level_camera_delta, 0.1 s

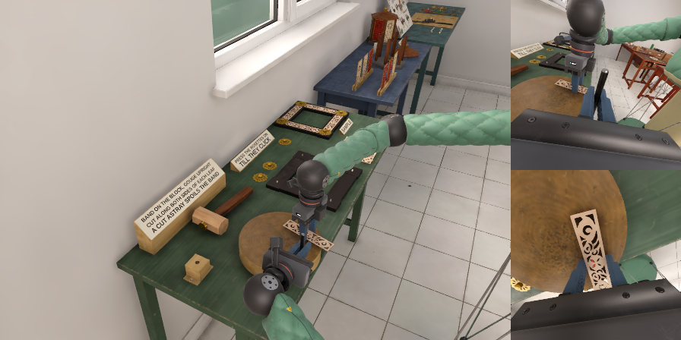R 152 840 877, 0 100 0, 66 0 75, 36. L 119 739 720, 51 17 84, 85 0 -52, 8. Base. Camera 1688, 0 57 82, 100 1 0

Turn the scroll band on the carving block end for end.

R500500500500559500498 L500500500500500500492 B500500500
